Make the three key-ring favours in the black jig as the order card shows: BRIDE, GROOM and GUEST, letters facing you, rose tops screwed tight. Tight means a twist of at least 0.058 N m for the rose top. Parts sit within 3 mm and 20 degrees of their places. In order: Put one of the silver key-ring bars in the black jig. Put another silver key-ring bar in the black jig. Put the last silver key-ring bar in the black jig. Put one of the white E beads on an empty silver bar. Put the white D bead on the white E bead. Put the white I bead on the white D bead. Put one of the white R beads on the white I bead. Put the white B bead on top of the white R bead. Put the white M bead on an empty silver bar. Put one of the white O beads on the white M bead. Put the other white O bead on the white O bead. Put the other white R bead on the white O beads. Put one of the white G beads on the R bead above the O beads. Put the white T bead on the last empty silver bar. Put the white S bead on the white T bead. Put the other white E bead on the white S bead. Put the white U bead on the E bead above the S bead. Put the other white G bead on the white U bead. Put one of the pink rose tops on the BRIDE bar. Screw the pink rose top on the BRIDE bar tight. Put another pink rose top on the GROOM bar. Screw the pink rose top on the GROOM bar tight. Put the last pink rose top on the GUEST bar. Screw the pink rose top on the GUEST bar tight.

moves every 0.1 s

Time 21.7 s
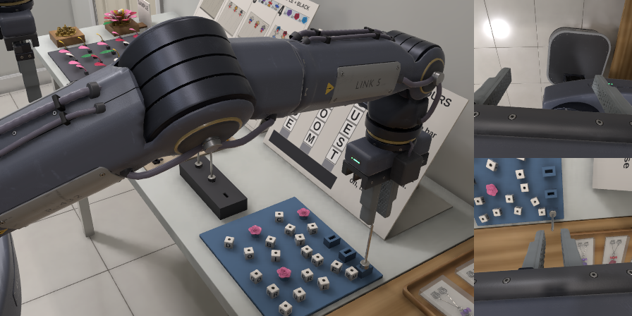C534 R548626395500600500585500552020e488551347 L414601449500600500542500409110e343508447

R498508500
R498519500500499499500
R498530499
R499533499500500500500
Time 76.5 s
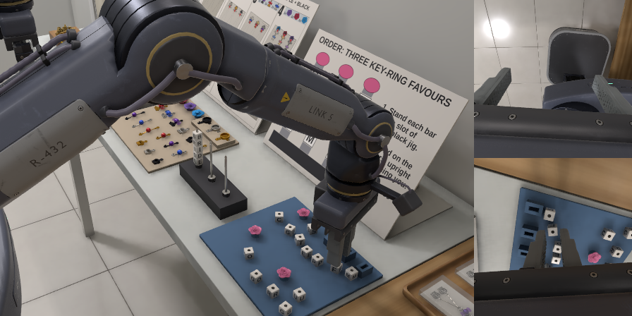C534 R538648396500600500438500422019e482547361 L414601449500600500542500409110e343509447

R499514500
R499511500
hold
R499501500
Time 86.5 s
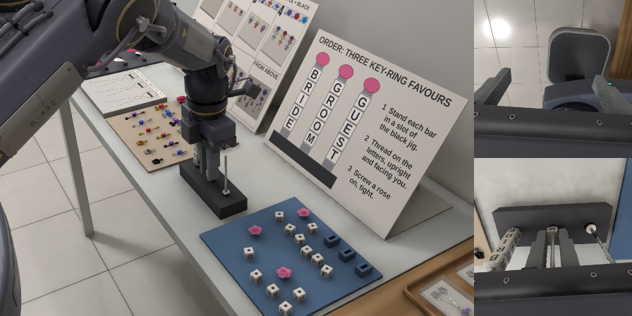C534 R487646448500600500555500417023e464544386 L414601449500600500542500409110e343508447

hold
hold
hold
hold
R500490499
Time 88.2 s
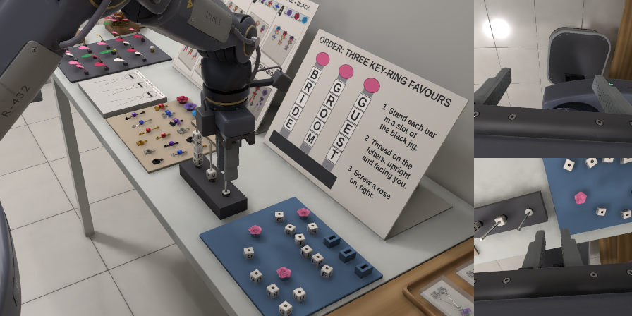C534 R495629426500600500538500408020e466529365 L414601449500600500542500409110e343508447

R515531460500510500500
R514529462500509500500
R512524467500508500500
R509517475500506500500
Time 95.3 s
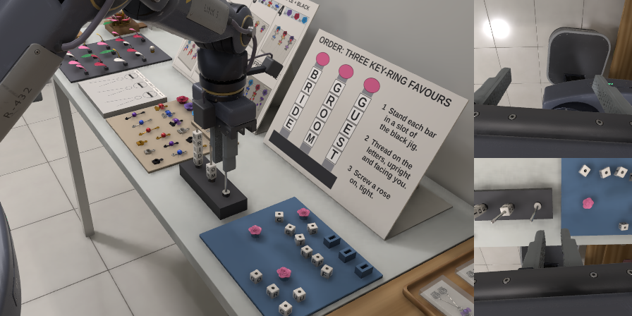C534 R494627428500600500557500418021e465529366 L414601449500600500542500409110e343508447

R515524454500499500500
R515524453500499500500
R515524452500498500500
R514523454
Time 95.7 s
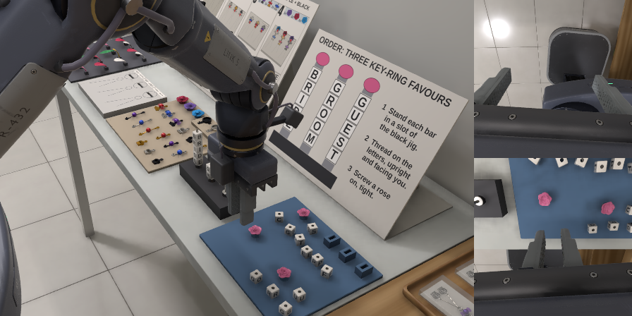C534 R501637408500600501559501419021e471529356 L414601449500600500542500409110e343508447

R513521458500499500500
R512520461499499500500
R508514473
R505508483
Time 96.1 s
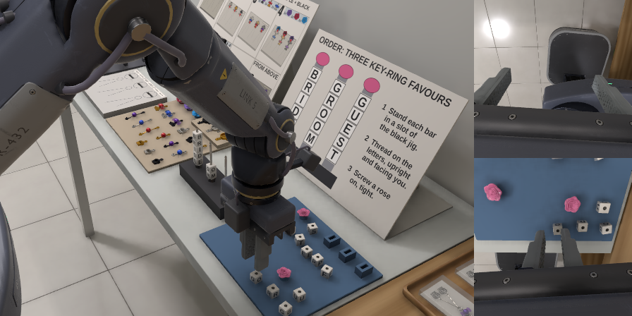C534 R506646392500600500560500420021e475531348 L414601449500600500542500409110e343508447

R502503492
R500500497500500499500
hold
hold
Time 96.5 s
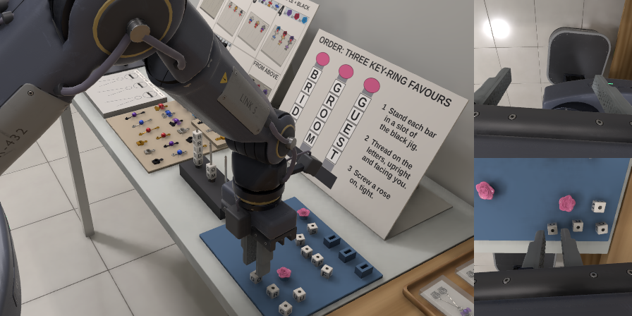C534 R507647391500600500560500420021e475531348 L414601449500600500542500409110e343508447

hold
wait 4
R499506501
R500513501
R500514500
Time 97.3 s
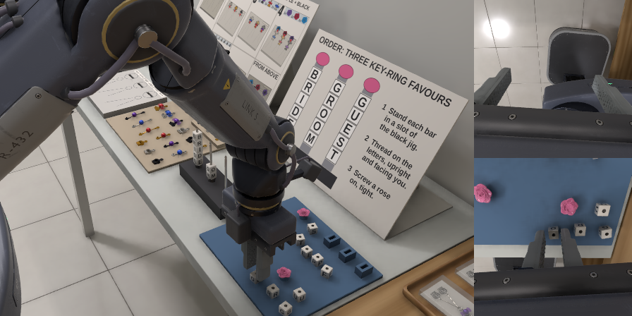C534 R507650391500600500560500420021e476532349 L414601449500600500542500409110e343508447

R499511499
R498506499
hold
R500499500500499500500
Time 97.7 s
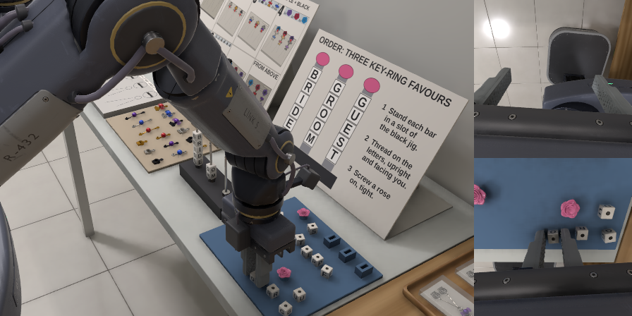C534 R507653391500600500560500420021e477534350 L414601449500600500542500409110e343508447

R500499500500499500487
hold
R499500499
hold
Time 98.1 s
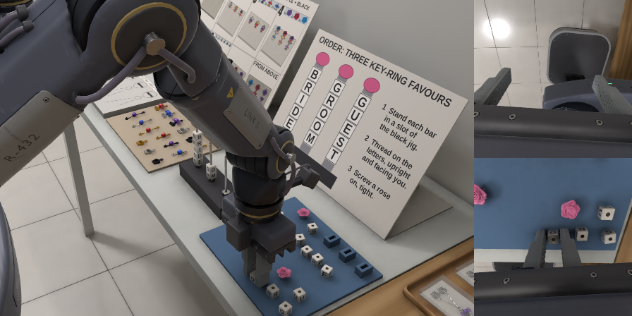C534 R507653391500600500561500420019e477534350 L414601449500600500542500409110e343508447

hold
hold
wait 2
R499490501
R498480503
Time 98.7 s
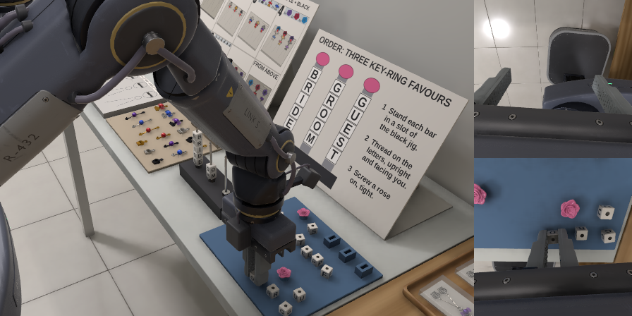C534 R507651391500600500561500420014e477533350 L414601449500600500542500409110e343508447

R496467510501501500500
R493460518
R490460529500501500500
R487468537
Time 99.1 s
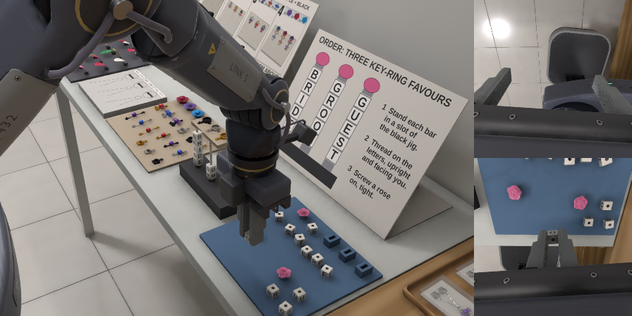C534 R505638397500600501560500420014e471526349 L414601449500600500542500409110e343508447

R485476543499501500500
R484482546500502500500
R484486548
R483488548500501500500
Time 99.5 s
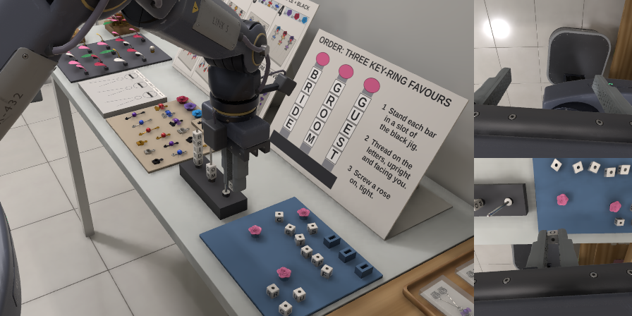C534 R498628419500600500558500419014e467527360 L414601449500600500542500409110e343508447

R483489549500502500500e496512530
R484489547e495513529
R485490543501501500500
R486491538501501500500
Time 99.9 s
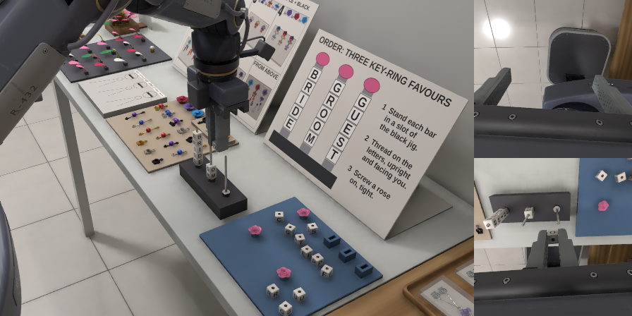C534 R491624438500600500556500417014e464532374 L414601449500600500542500409110e343508447

R490493527
R493495517500501500500
R497498506
R499499501
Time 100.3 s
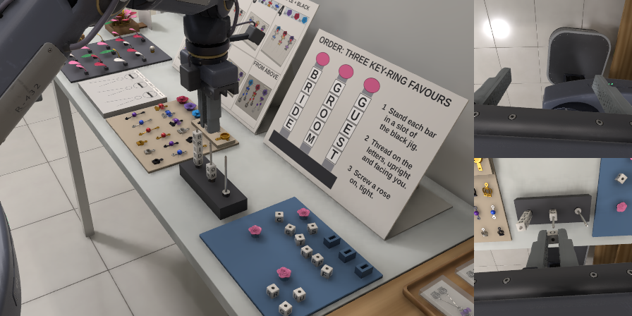C534 R488621448500600500555500416014e461535380 L414601449500600500542500409110e343508447

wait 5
R500499498
hold
hold
hold
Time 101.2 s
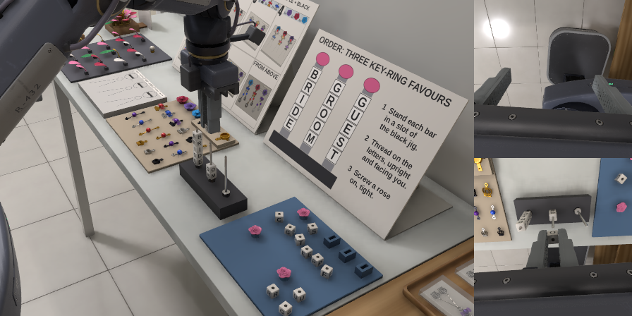C534 R488621448500600500555500417014e461535380 L414601449500600500542500409110e343508447

R499506499
R499513499
R500514499
R500512499
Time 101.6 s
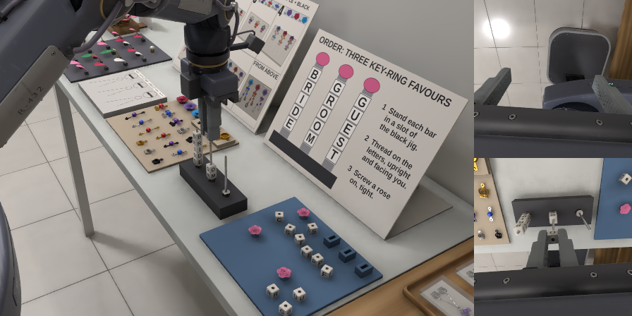C534 R488626448500600500555500417014e462536381 L414601449500600500542500409110e343508447

R500515499501500500500
R499519498
R499521498
R500521499
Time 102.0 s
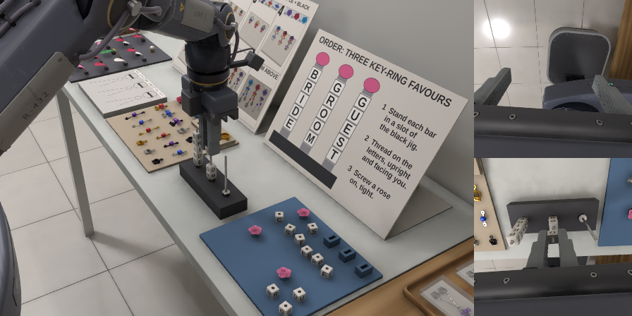C534 R488634448500600500555500417014e463539382 L414601449500600500542500409110e343508447

R500516499
R500509499500500500514
R499504499500500500507
hold
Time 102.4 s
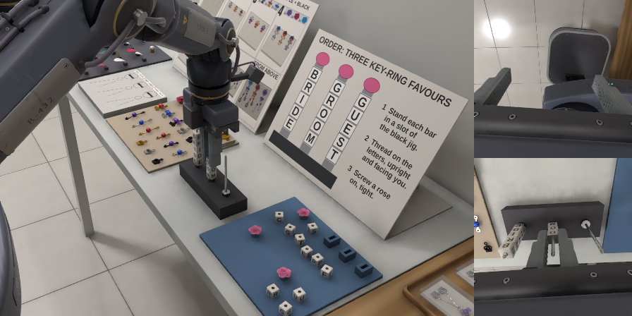C534 R488639448500600500555500416014e464542384 L414601449500600500542500409110e343508447

hold
hold
hold
hold
hold
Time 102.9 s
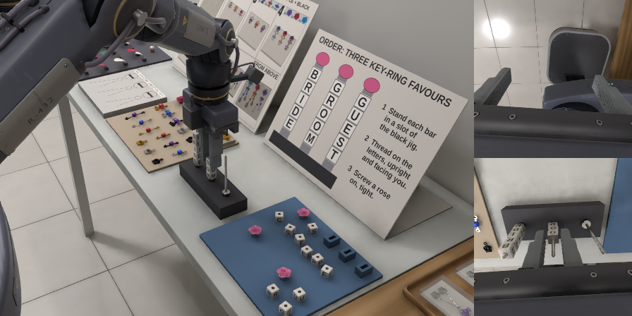C534 R488639448500600500555500416021e464542384 L414601449500600500542500409110e343508447

R500490499
R500480499
R499466499
R500457496
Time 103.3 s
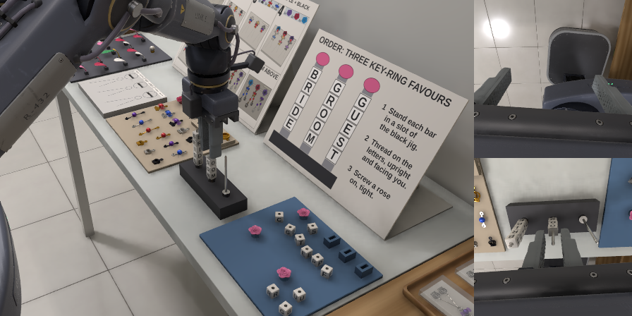C534 R488631448500600500555500417021e463538382 L414601449500600500542500409110e343508447

R505462485
R511477471
R515498461
R516513458
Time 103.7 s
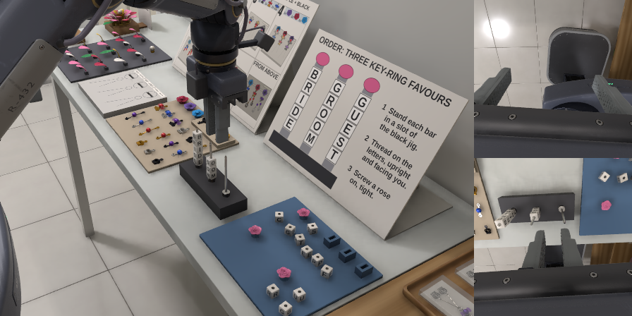C534 R492621438500600501555500417021e463530372 L414601449500600500542500409110e343508447

R516520455
R516519456
R516519455
R516520455
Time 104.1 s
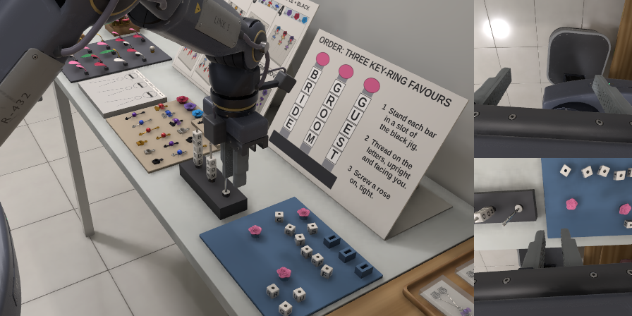C534 R499630419500600500555500416021e468528361 L414601449500600500542500409110e343508447

R516520457e512502476
R516520456500501500500e513503476
R516520456e511504478
R516520457e510505479
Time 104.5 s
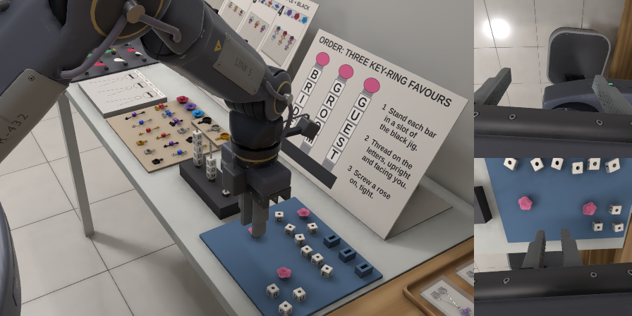C534 R506639400500600500554501416021e473529351 L414601449500600500542500409110e343508447

R515518460e510506480
R512514466
R509511474
R505507484
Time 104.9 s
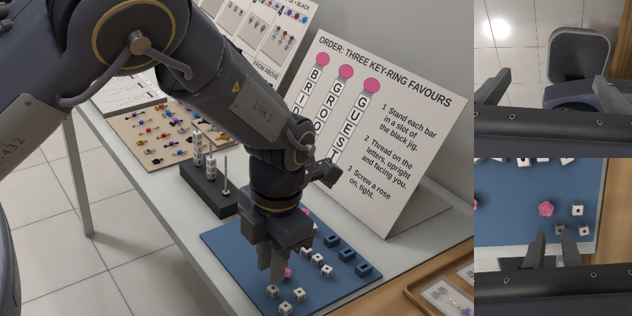C534 R512646385500600501554501416021e477531344 L414601449500600500542500409110e343508447

R502503493
R500500498
hold
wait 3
R499499501
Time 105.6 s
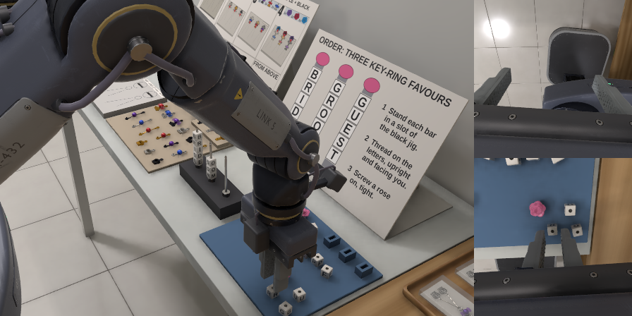C534 R513647384500600500554500416021e477532343 L414601449500600500542500409110e343508447

hold
hold
hold
R499506499
R499512499
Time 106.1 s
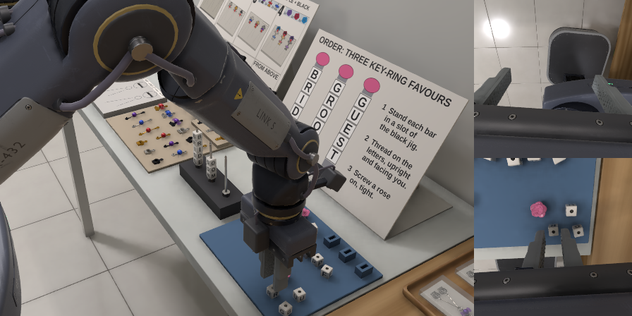C534 R513647384500600500554500416021e477532343 L414601449500600500542500409110e343508447

R499514499
R499511499
R499506499
hold
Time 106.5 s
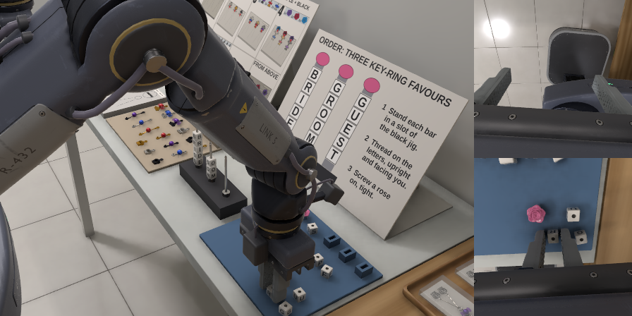C534 R512653384500600500554500416021e479535345 L414601449500600500542500409110e343508447

hold
R499499500500500499487
hold
hold
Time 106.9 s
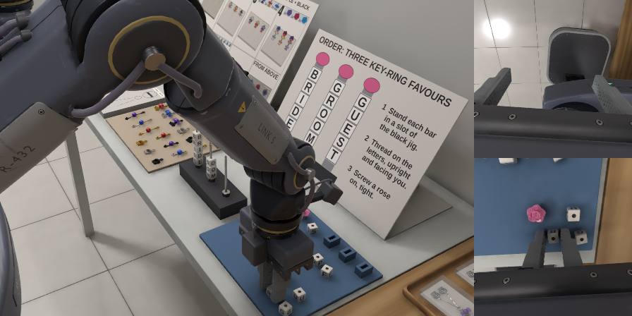C534 R512653384500600500554500416021e479535345 L414601449500600500542500409110e343508447

R500500500
hold
hold
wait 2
R499491500
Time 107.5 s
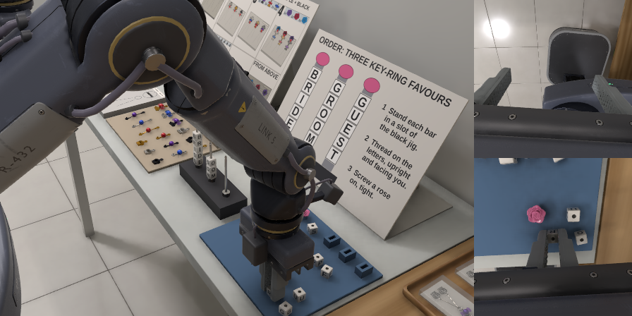C534 R512653384500600500554500416014e479535345 L414601449500600500542500409110e343508447

R498481502
R496469509
R492461517
R489462526
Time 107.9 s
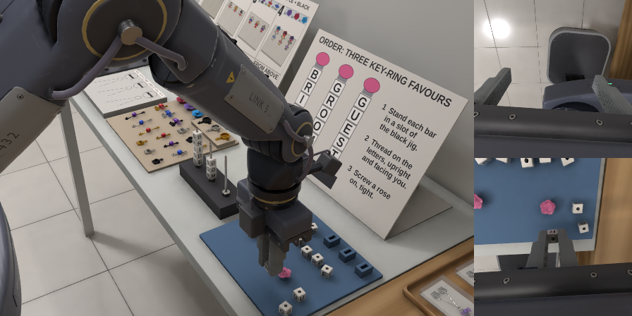C534 R511641388501600500554500416014e474528344 L414601449500600500542500409110e343508447

R486469535
R484477541500499501500
R482483544
R481488545
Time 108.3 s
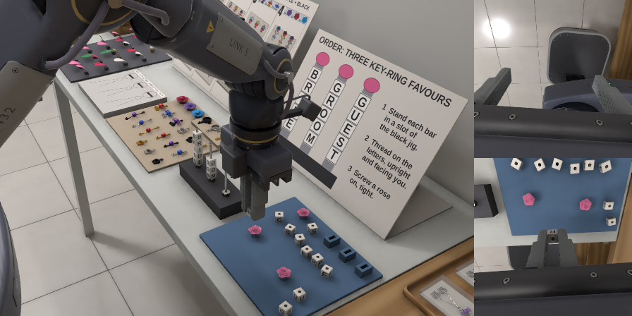C534 R505631403500600500555500416014e469526352 L414601449500600500542500409110e343508447

R481490546
R481490547
R481490546
R481490546
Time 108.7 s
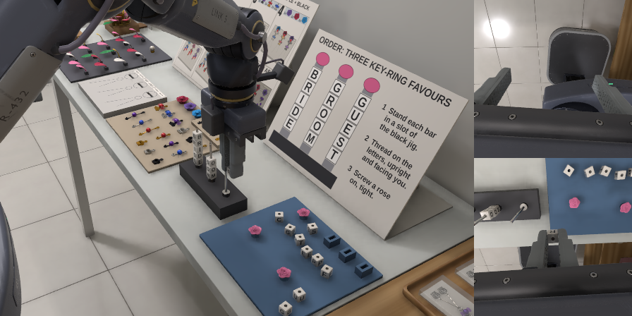C534 R496626425500600500555500416014e466528364 L414601449500600500542500409110e343508447

R481490546
R483491542
R485492537
R489495526
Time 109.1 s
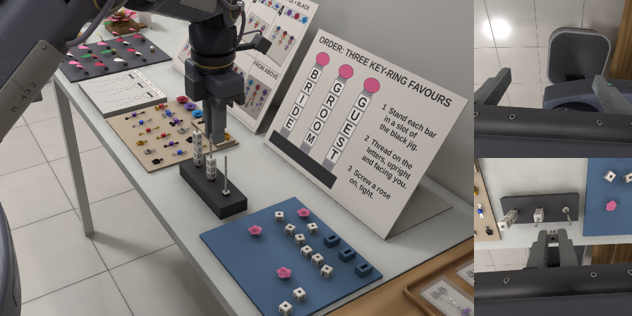C534 R489622444500600500555500416014e462533377 L414601449500600500542500409110e343508447

R493497516
R497498506e502505504
hold
hold
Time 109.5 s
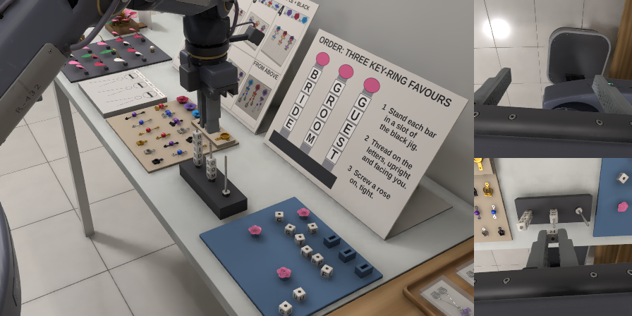C534 R487621448500600500555500416014e462535380 L414601449500600500542500409110e343508447

hold
hold
hold
R500499498
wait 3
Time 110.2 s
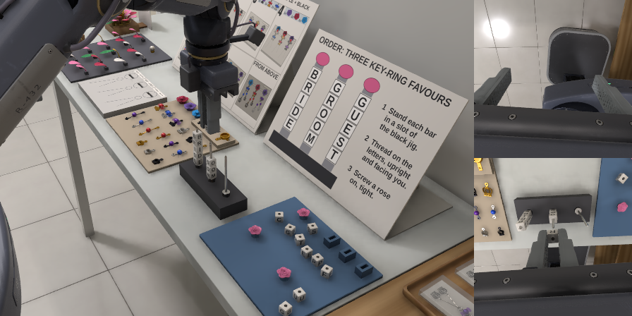C534 R488621448500600500555500416014e462535379 L414601449500600500542500409110e343508447

R500505498
R500511498
R500514498
R499512499
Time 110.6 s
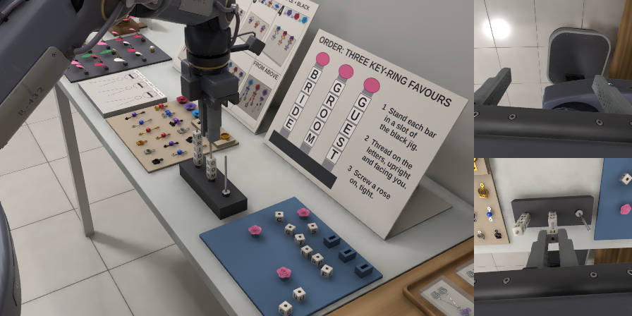C534 R488626448500600500555500416014e462536380 L414601449500600500542500409110e343508447

R499512499
R500514498
R500516498
R500515499
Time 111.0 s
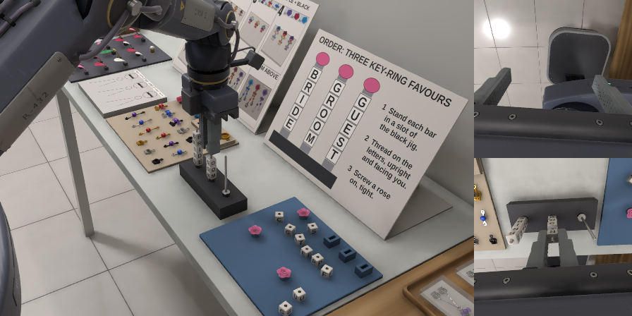C534 R488633448500600500555500416014e463539381 L414601449500600500542500409110e343508447

R500510499
R499506499500500500514
R499502499500500500507
hold
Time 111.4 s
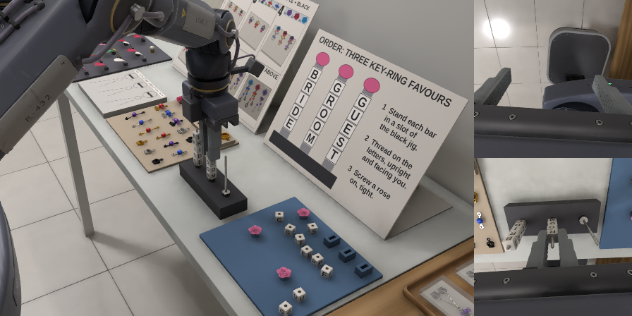C534 R488635448500600500555500416014e464540382 L414601449500600500542500409110e343508447

hold
hold
hold
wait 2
R499490499
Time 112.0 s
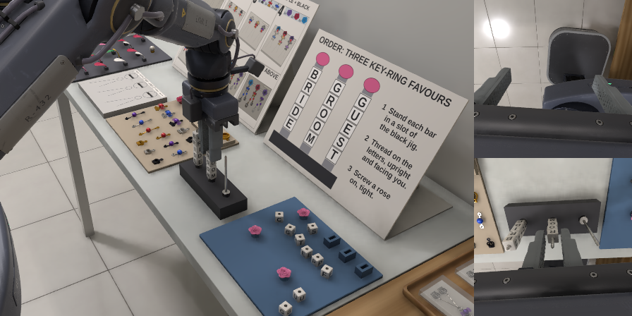C534 R488635448500600500555500416021e464540382 L414601449500600500542500409110e343508447

R499478499
R500462499
R501456495500499499500
R507472480
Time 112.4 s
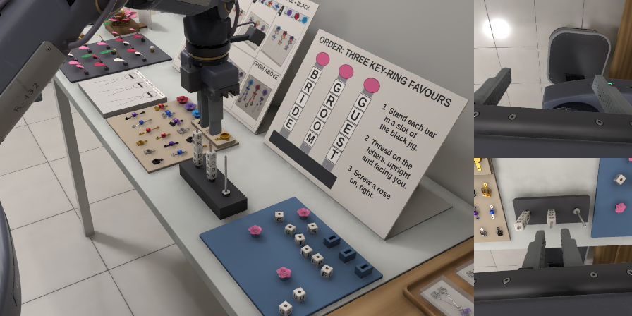C534 R488620447501600501556500417021e461534379 L414601449500600500542500409110e343508447

R513497462499498500500
R519512452499497501500
R519517452500497501500
R519519452500497500500
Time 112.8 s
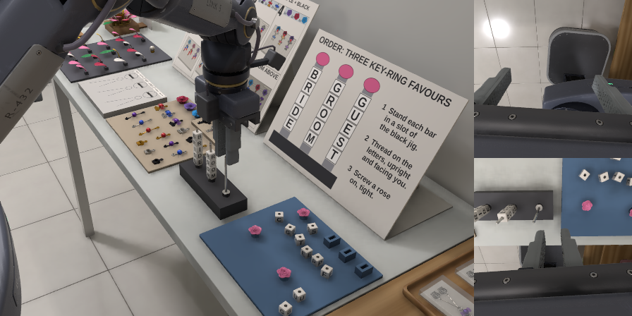C534 R495624430500600500558500419021e466529367 L414601449500600500542500409110e343508447

R517519453500497500500
R518519452500497500500
R518519452500497500500
R518519452500497500500e513502472
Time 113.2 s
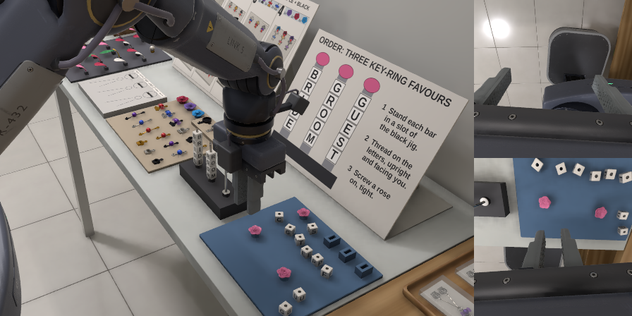C534 R504634407500600500563500422021e470528355 L414601449500600500542500409110e343508447

R518519452500497500500e513504472
R519518452500497499500
R518519453500497500500
R517518455500497500500
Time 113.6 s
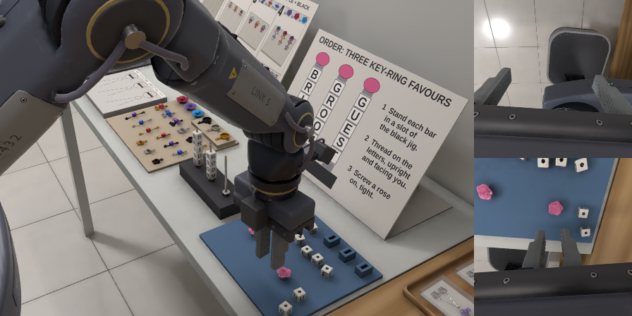C534 R512642386500600500566500425021e475530344 L414601449500600500542500409110e343508447

R515515460500497500500
R510511471
R506506483
R502503492
